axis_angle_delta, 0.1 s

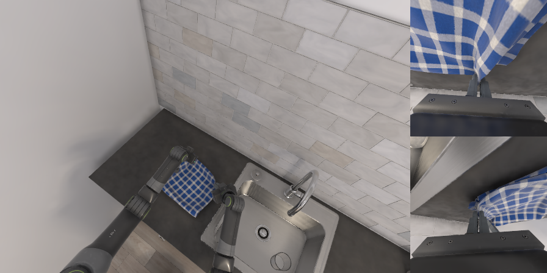R 709 102 230, 38 60 -71, -85 53 0, 2. L 790 315 208, 55 0 -83, 0 100 0, 5. Camera 313 -25 1267, 49 28 -83, 56 -83 6

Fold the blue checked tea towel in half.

right position: 0.0 0.0 0.0; gripper: 0.0
left position: 0.0 0.0 -0.3; gripper: 0.4
